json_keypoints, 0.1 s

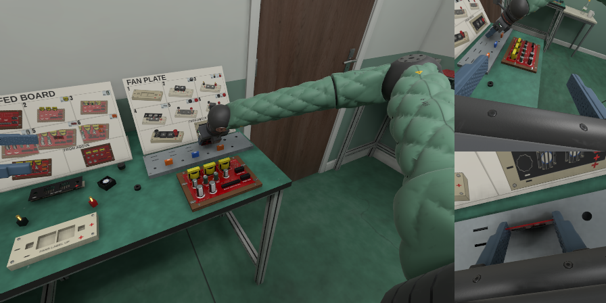R 860 -310 40, 63 0 -78, 0 -100 0, 59. L 634 161 280, 6 -96 -27, -100 -7 4, 110. Base. Camera 140 -39 545, 72 -36 -59, -45 -90 0
{"right": {"points": [784.5, -309.7, 133.8, 859.7, -270.2, 40.3, 859.5, -349.0, 40.1]}, "left": {"points": [627.7, 276.5, 311.7, 569.6, 156.5, 282.4, 699.1, 165.6, 276.7]}, "base": [0.0, 0.0, 0.000]}

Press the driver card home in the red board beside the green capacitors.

{"right": {"points": [784.0, -309.8, 144.3, 859.1, -275.2, 50.7, 859.0, -344.2, 50.5]}, "left": {"points": [627.6, 276.4, 311.6, 569.6, 156.4, 282.3, 699.1, 165.5, 276.7]}}
